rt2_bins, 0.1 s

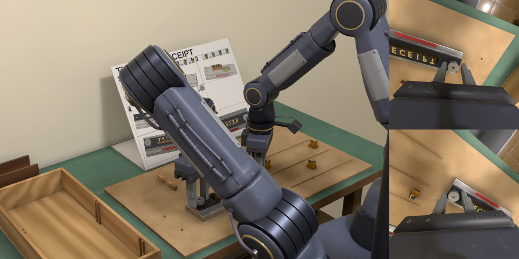R 410 -79 54, 0 0 -100, -60 80 0, 34. L 410 114 54, 0 0 -100, -22 97 0, 33. Base. Camera -537 820 803, 73 -54 -43, -60 -80 -2

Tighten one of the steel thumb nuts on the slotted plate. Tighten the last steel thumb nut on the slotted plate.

0 128 129 128 128 128 128 164 128 128 128 128 128 128 164 128 128 128
